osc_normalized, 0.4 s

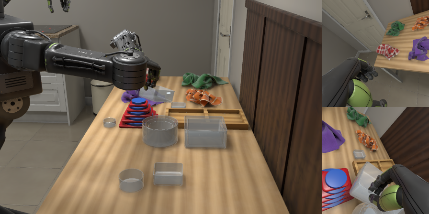R 482 -209 188, 2 0 -100, 100 2 2, 0, tips 15 40 124, 24 53 126, 6 54 126, -10 42 56, -22 41 52. L 398 371 446, 0 0 -100, -100 0 0, 55, tips 15 -12 124, 21 -82 126, 4 -82 125, -12 -83 122, -27 -84 109. Base. Camera -258 -1211 591, 58 72 -37, 78 -63 0

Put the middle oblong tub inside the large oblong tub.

[0.236, -0.559, 0.000, -0.002, -0.011, -0.604, 1.00, 0.000, 0.000, 0.000, 0.000, 0.000, 0.000, 0.000, 0.000, 0.000, 0.000, 0.000, 0.000, 0.000, 0.000, 0.000, 0.000, -0.002, 0.000, 0.000, 0.000, 0.000, -0.14, 0.000, 0.000, 0.000, 0.000, 0.000, 0.000, 0.000, 0.000, 0.000, 0.000, 0.000, 0.000, 0.000, 0.000, 0.000, 0.000, 0.000, 0.000]
